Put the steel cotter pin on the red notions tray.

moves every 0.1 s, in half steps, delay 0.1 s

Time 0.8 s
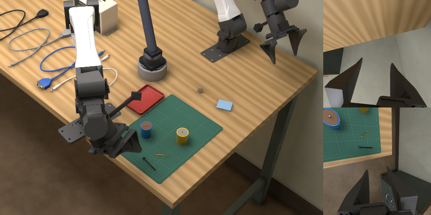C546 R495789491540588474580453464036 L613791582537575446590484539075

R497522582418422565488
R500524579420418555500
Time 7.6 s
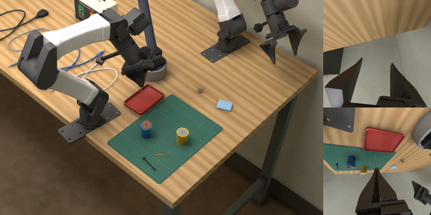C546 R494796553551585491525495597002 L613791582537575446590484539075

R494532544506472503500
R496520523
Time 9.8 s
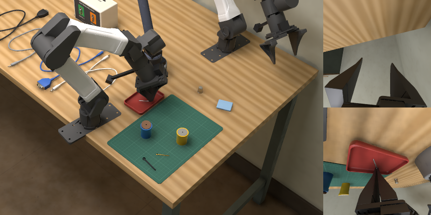C546 R503815556546589500509495599014 L613791582537575446590484539075

hold
R497500500
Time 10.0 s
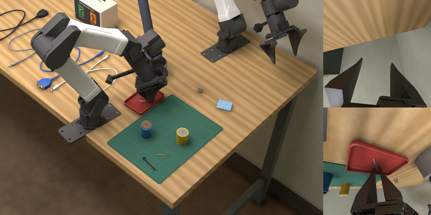C546 R503815556546589500509495599014 L613791582537575446590484539075

R497482500
R493450498
R487408501
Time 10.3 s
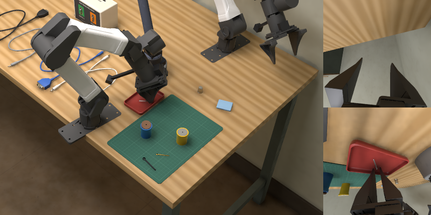C546 R502814556545589500509496599014 L613791582537575446590484539075

R479370503
R460356501
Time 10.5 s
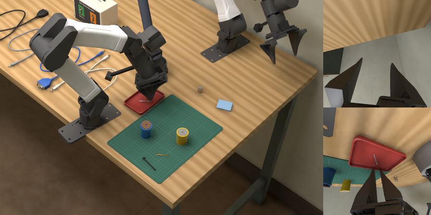C546 R504802558548587503507493599014 L613791582537575446590484539075

R448386494
R444436481
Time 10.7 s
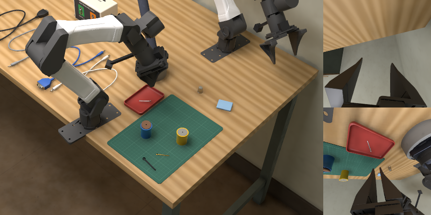C546 R502792559551586506505490599014 L613791582537575446590484539075

hold
hold
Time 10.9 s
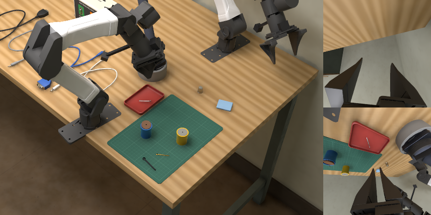C546 R498791557547588503507493600014 L613791582537575446590484539075

hold
R490496493
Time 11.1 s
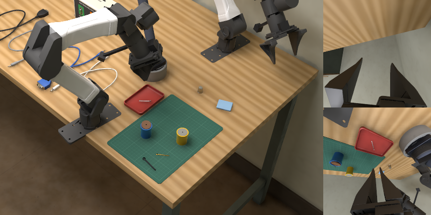C546 R497792557545589502507494600014 L613791582537575446590484539075

hold
hold
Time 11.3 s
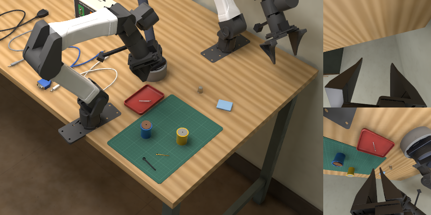C546 R497792556545589501507495600014 L613791582537575446590484539075

hold
hold
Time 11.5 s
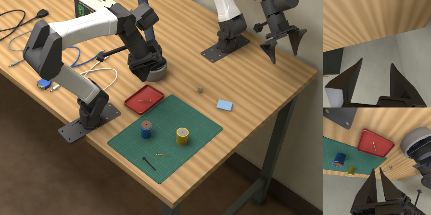C546 R497792556545589501507495600014 L613791582537575446590484539075

hold
hold
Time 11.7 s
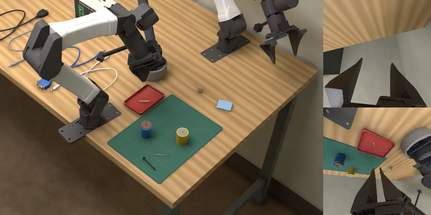C546 R497792556545590501508495600014 L613791582537575446590484539075

hold
hold
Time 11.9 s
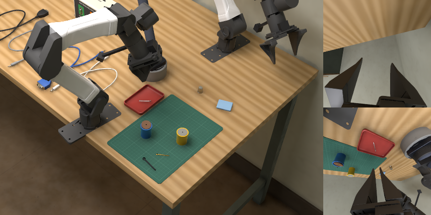C546 R497792556545590501508495600014 L613791582537575446590484539075

hold
hold
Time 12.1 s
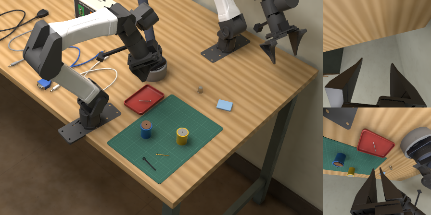C546 R497792556545590501508495600014 L613791582537575446590484539075

done
